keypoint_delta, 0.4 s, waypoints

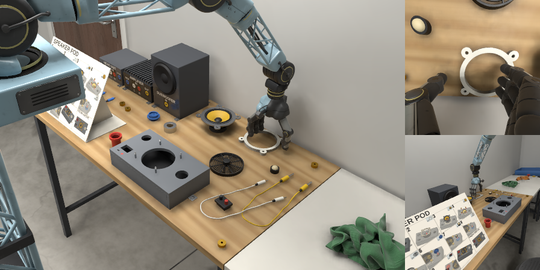R 259 952 1345, -1 100 0, -69 -1 72, 115, tips 0 -70 176, 30 69 179, 0 69 178, -30 68 179. Base. Camera 996, 0 58 82, 100 0 0

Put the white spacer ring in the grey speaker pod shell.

R491500509525500475476500527t500480500i500518500m500518500r500519500 B500500500
